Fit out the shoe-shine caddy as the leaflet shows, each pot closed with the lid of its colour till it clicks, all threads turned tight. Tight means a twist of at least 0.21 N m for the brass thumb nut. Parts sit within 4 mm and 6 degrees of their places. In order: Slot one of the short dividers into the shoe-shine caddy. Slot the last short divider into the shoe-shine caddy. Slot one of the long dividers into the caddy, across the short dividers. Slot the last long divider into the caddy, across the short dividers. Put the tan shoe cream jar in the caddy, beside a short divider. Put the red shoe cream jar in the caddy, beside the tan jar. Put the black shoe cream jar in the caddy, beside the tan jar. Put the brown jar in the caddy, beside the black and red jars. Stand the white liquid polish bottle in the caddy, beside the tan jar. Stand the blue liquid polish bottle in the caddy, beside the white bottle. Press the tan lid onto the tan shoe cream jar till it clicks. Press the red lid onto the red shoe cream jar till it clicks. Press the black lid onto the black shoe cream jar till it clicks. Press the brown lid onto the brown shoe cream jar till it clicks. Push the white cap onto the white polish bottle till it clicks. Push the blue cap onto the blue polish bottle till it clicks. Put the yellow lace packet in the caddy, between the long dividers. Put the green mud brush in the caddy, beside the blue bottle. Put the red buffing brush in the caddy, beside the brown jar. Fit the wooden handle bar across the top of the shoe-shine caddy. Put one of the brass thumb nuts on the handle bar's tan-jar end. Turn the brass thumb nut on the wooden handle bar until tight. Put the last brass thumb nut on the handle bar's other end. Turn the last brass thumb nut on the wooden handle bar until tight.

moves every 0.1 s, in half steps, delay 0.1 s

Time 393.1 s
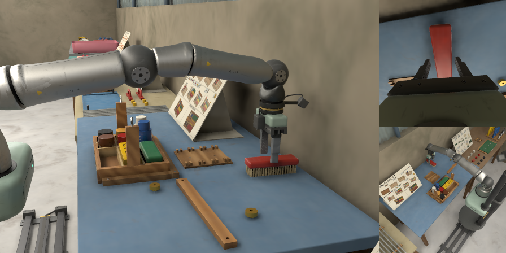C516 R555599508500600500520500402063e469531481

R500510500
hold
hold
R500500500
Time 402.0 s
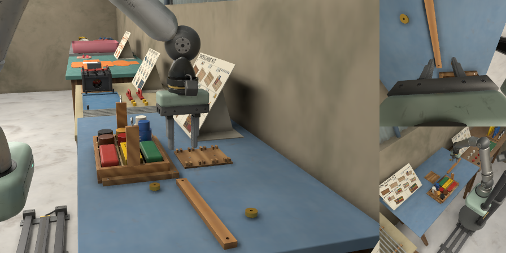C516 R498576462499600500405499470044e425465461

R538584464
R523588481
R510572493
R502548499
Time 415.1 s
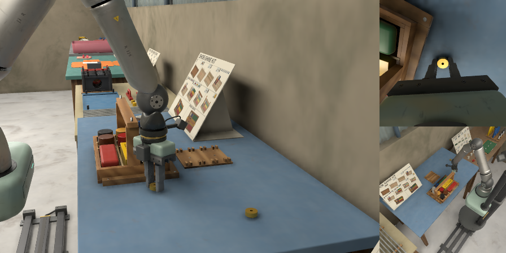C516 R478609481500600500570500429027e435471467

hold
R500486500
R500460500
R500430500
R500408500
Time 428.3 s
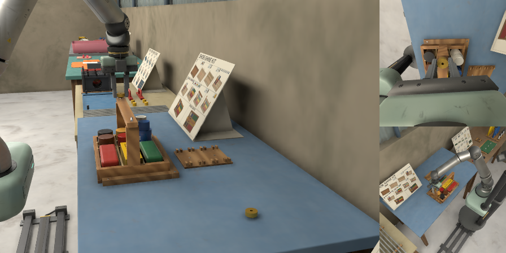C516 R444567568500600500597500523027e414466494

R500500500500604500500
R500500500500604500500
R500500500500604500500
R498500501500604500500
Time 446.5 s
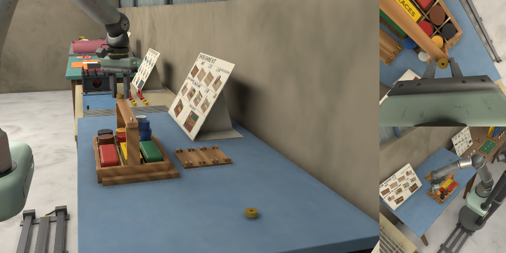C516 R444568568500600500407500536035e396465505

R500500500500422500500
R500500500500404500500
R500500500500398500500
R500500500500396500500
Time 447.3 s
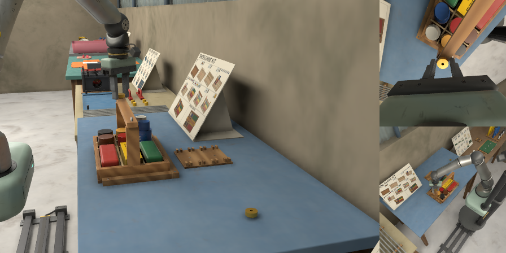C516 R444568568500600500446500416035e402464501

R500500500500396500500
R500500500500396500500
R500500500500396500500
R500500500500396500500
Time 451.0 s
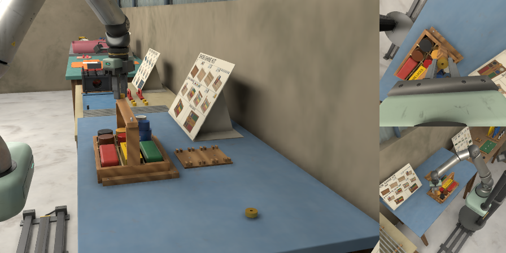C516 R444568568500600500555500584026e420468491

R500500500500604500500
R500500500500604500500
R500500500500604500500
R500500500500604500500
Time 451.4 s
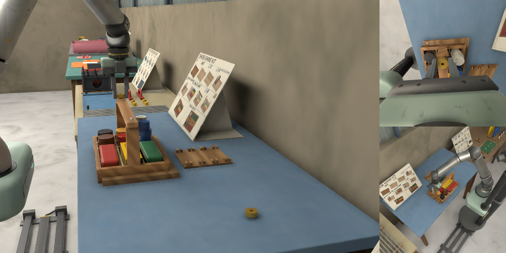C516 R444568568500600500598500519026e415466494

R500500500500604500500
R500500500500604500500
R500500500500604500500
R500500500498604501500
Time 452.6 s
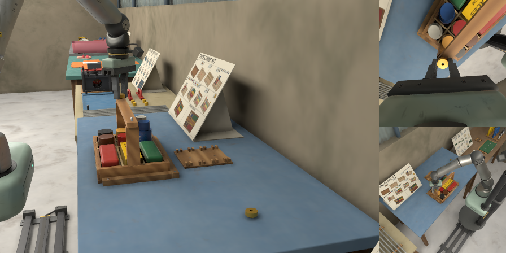C516 R444568568500600500440500420026e402464501

R500502500500606500500
R500500500499608498500
R500500500500604500500
R500502500500588500500
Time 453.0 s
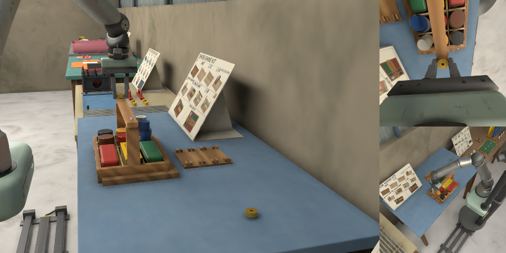C516 R444568568500600500401500487027e398465504

R500500500500568500500
R500500500500538500500
R500500500500512500500
hold
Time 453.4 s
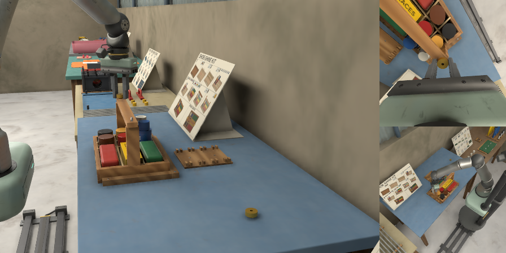C516 R444568568500600500407500537027e396465506

hold
R500500500500500500510
R500500500500500500508
hold
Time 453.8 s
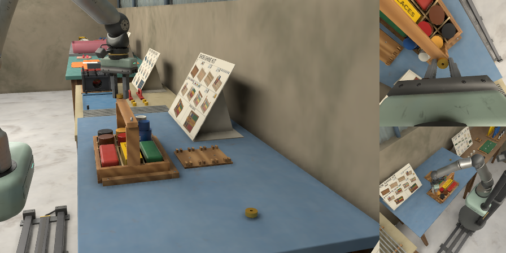C516 R444568568500600500407500538036e396465506

hold
R500500500500486500500
R500500500500460500500
R500502500500434500500
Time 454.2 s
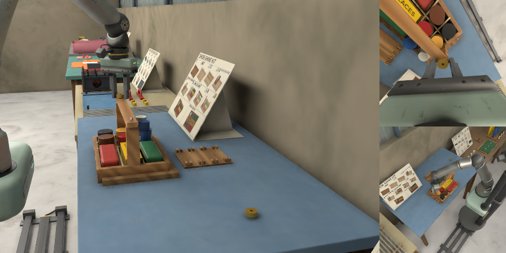C516 R444568568500600500406500534034e396465505

R500500500500412500500
R501500502500398500500
R500500500500396500500
R500500500500396500500
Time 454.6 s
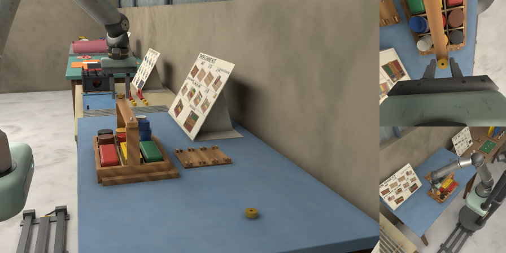C516 R444569568500600500404500471034e399465504

R500500500500396500500
R500502500500396500500
R500502500500396500500
R500502500500396500500
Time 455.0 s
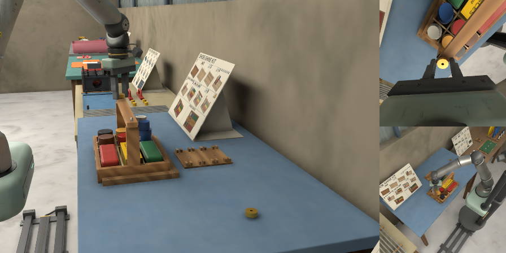C516 R444568568500600500454500411034e403464501

R502500499500396500500
R502502499500396500500
R500502500500396500500
R500502500500396500500
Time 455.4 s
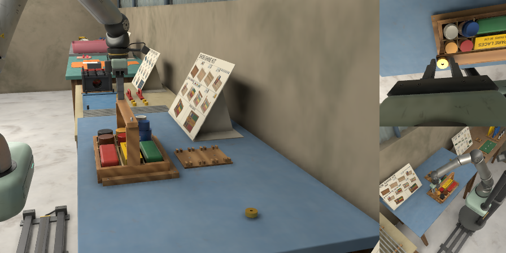C516 R444568568500600500532500405034e407465499

R500502500500396500500
R501502502500396500500
R501502502500394500500
R500500500500394500500
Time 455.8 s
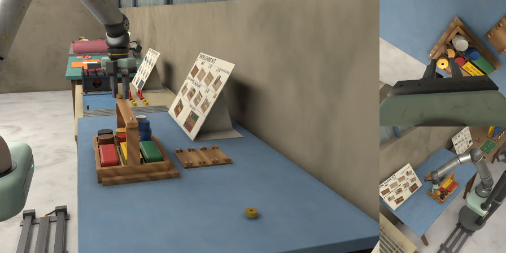C516 R444569568500600500590500456034e411465496

R499502498500396500500
R500502500500396500500
R500500500500396500500
R500500500500396500500
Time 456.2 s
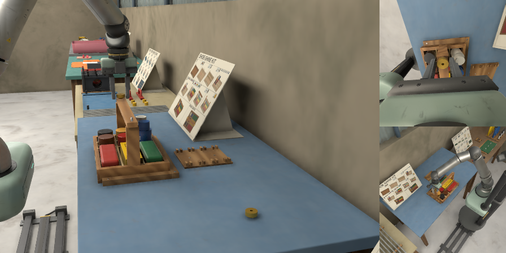C516 R444569568500600500594500535034e415466494

R500500500500396500500e531510485
R503500498500396500500
R503502498500396500500
R498502501500396500500
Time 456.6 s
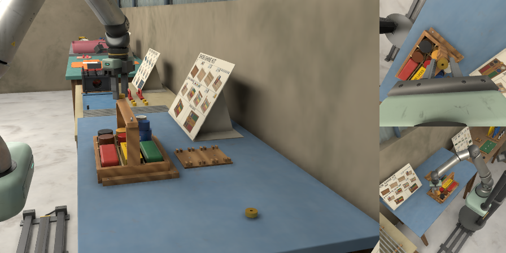C516 R444568568500600500540500592034e421468491

R500502500500396500500
R502502499500406500500
R500502500500422500500
R501502502500448500500
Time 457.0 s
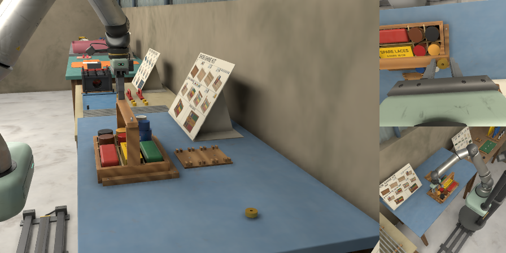C516 R444568568500600500465500594034e428471488

R501500502500478500500
hold
hold
R500500500500500500466
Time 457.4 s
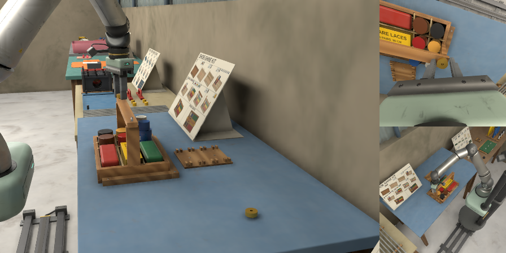C516 R444569568500600500444500583034e430472487

hold
hold
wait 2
R500502500502502499500
hold
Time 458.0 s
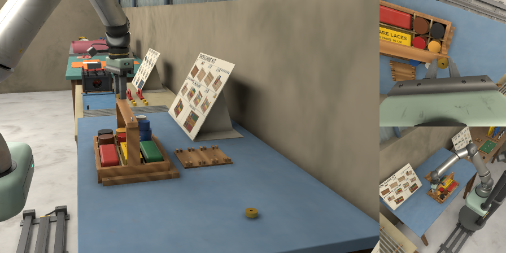C516 R444568568500600500443500582026e430472487

R500502500500504500500
R500502500500506500500
R500502500500506500500
hold
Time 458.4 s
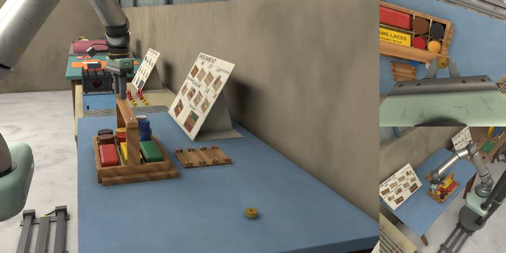C516 R444568568500600500445500584026e430472487

R500502500500504500500
hold
hold
R500502500500526500500
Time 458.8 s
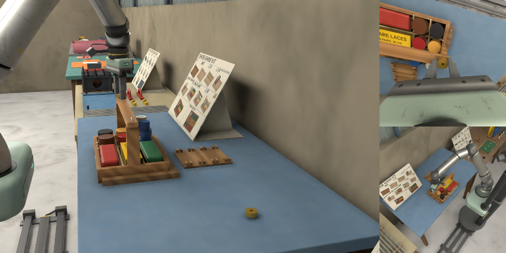C516 R444568568500600500446500584026e429472487

R500502500500552500500
R500502500500572500500
R500502500500588500500
R497502500500594500500
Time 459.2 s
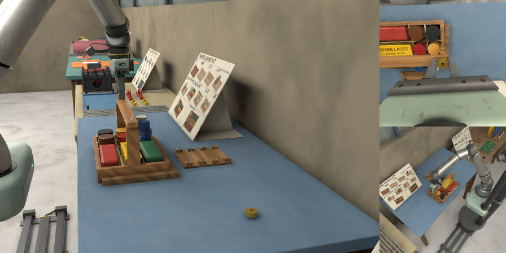C516 R444568568500600500476500597028e426470488

R503500500500592500500
R502502499500594500500
R500502500500594500500
R500502500500592500500
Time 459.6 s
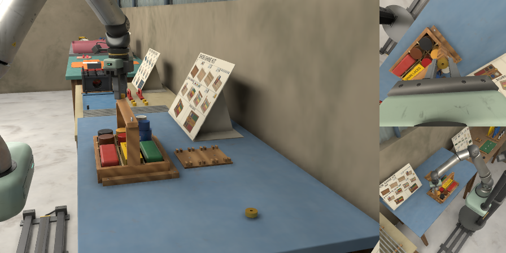C516 R444569568500600500545500589027e421468491

R499502498500592500500
R499502498500578500500
R499500498500558500500
R498500501500534500500
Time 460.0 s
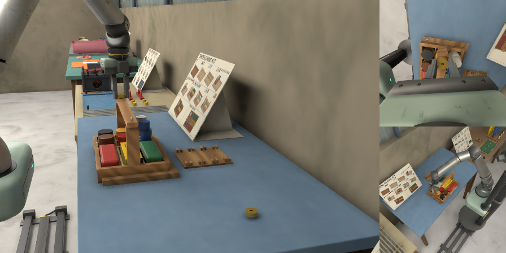C516 R444569568500600500590500543027e416466493

hold
hold
R498500501500524500500
R498500501500550500500
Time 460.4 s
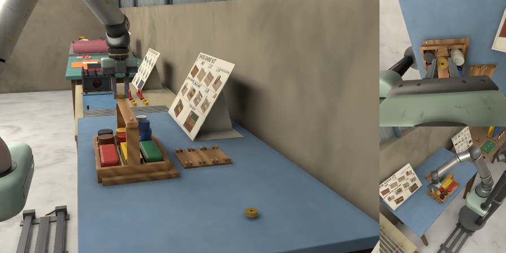C516 R444569568500600500596500530026e415466494

R498500501500572500500
R498500501500586500500
R498500501500592500500
R498500501500592500500
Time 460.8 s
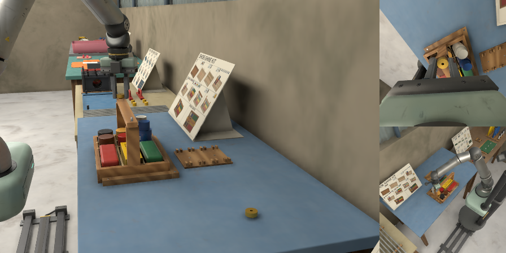C516 R444569568500600500598500480027e412466496

R499500498500594500500
R499500498500594500500
R500500500500592500500
R501502502500590500500
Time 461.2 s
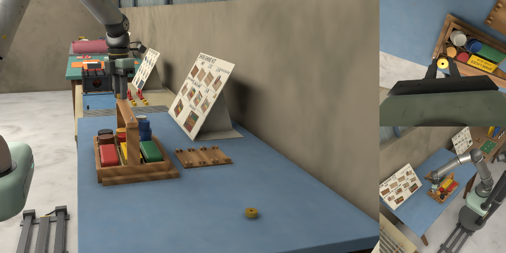C516 R444568568500600500562500421028e408465498

R500500500500578500500
R500500500502560499500
R500500500500534500500
hold
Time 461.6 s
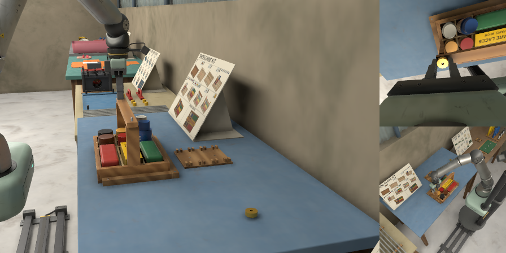C516 R444568568500600500509500400027e405465499

hold
R500502500500502500510
R500502500500502500508
hold
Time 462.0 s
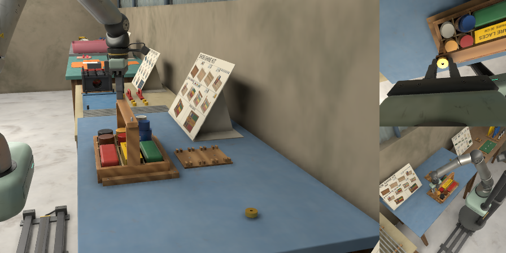C516 R444568568500600500504500400034e405465500

hold
hold
hold
R502472499
R505444494500498500509
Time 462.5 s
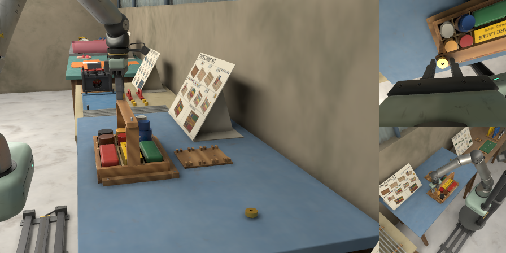C516 R444568568500600500503500400035e405465500

R520434473500492500500
R539446449500486500500
R554478428500482500500
R559514419500478500500
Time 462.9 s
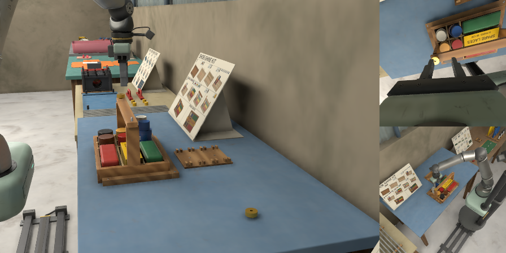C516 R450555560500600500511500401044e403461492

R561532418500478500500
R563534416500478500500
R561534418500478500500
R561536418500478500500
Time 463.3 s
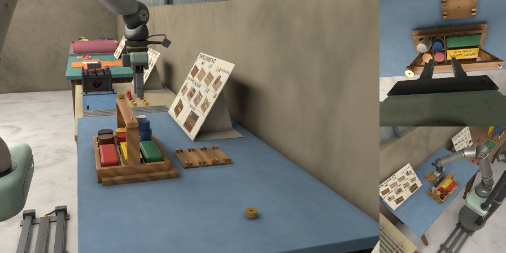C516 R464562541500600501528501404044e406460486

R561534418499478498500
R561534415499478498500
R563534416500478500500
R563534416500478500500
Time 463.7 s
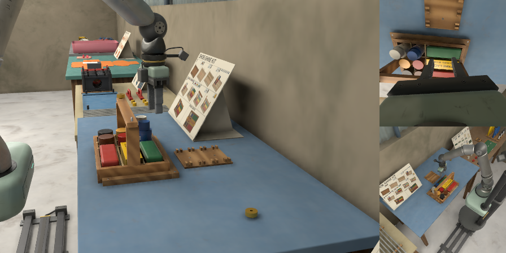C516 R477570523500600500544500410044e413461482

R561534418499478498500
R561534418499478498500
R561534418500478500500
R563534416500478500500
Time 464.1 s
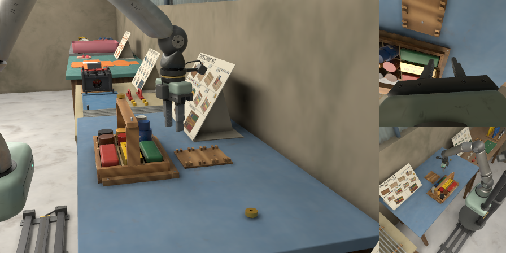C516 R491577504500600500559500419044e422465477

R563534416499478498500
R561534418499478498500
R561534418500478500500
R560534416500478500500
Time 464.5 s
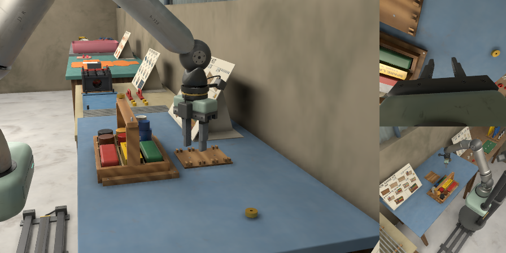C516 R505585486500600500572500430044e433471470

R560534416499478498500
R561534418499478498500
R564534418500478500500
R561534418500478500500
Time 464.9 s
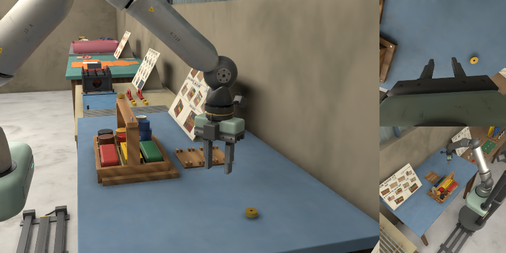C516 R519593467500600500583500444044e444480461

R558534420499478498500
R554530425499480498500
R543522443502486499500
R527516463502490499500
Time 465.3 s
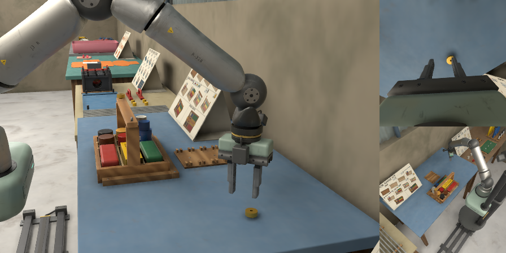C516 R531600450499600500591501458044e454492451

R515508479499494498500
R508504491
R503502498
hold
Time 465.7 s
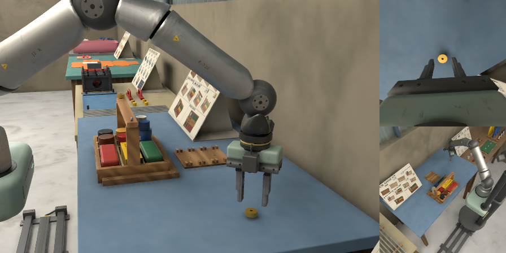C516 R534601447500600500592500461044e457496448

R500500500
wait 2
R500518500
R499534498500498500500
R498534501
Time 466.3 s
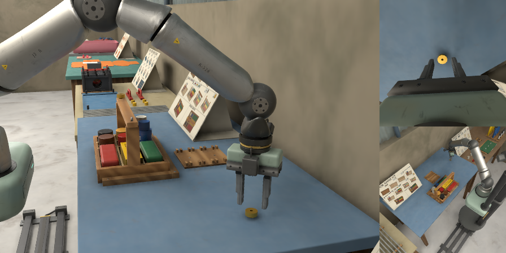C516 R534604446500600500592500461044e457497448

R498524501
R500516500
R500510500
hold
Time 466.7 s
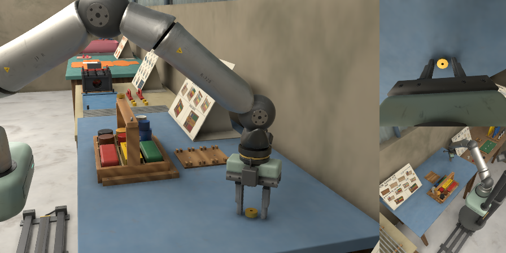C516 R534609446500600500592500462044e459500448

hold
hold
R500500500500500500460
R500500500500500500460
R500500500500500500464
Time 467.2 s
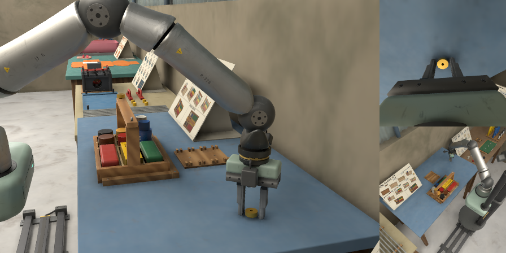C516 R534609447500600500592500462027e459500448

hold
R498486501
R494460505500498500500
R476442518500492500500
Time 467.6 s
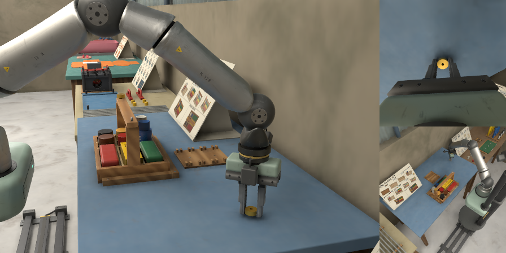C516 R534607447500600500592500462027e459499448

R449440535500484500500
R432446550500478500500
R426450555501476502500
R424454556500476503500
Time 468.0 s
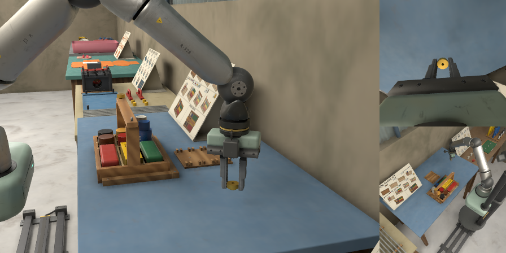C516 R522594455501600500597499474027e449486450

R422454555500476503500
R421454558500476500500
R423454557500476500500
R422454555501476502500
